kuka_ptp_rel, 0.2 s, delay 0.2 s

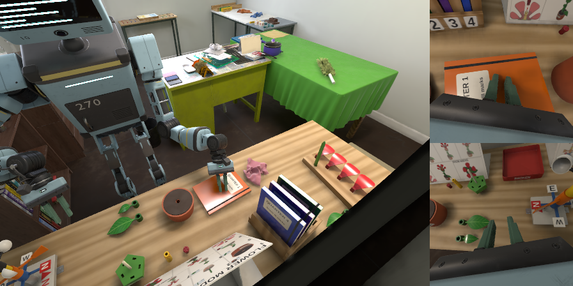R joints 72 57 -66 127 34 -70 -122, 502 -223 169, 63 13 -77, 21 -98 0, 26. L joints 43 -4 28 87 15 -78 134, 591 346 34, 60 -20 -78, -31 -95 1, 15. Torso joints 448. Base. Camera 1030 107 796, -65 31 -69, 46 89 -4

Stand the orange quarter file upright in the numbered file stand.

R: PTP_REL {A1 0.01, A2 0.03, A3 0.02, A4 0.08, A5 -0.01, A6 -0.04, A7 0.03}
L: PTP_REL {A1 -0.02, A2 -0.01, A3 0.00, A4 0.10, A5 0.01, A6 -0.05, A7 0.01}
